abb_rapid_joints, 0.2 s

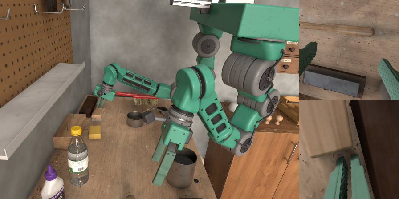R joints 3 -8 42 75 151 110 -127, 545 -234 9, 33 9 -94, 95 -2 33, 8. L joints 33 -47 61 124 105 165 -113, 268 411 195, 29 19 -94, -5 -98 -21, 104. Torso joints 321. Base. Camera 340 841 591, -7 -91 -42, -100 4 9
T_ROB_R: MoveAbsJ [2.6,-7.9,41.6,75.3,150.9,109.7,-126.8], vmax, fine, tool0;
T_ROB_R: g_MoveTo 8.2;
T_ROB_L: MoveAbsJ [33.1,-46.9,61.4,123.9,104.7,165.0,-113.2], vmax, fine, tool0;
T_ROB_L: g_MoveTo 104.0;
Set_torso [320.9];
Set_base [0.0,0.0,0.0];

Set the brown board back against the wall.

T_ROB_R: MoveAbsJ [2.5,-3.9,40.1,71.6,151.8,107.9,-126.0], vmax, fine, tool0;
T_ROB_R: g_MoveTo 9.1;
T_ROB_L: MoveAbsJ [33.1,-46.8,61.4,123.9,104.7,165.0,-113.1], vmax, fine, tool0;
Set_base [-0.1,0.1,0.0];
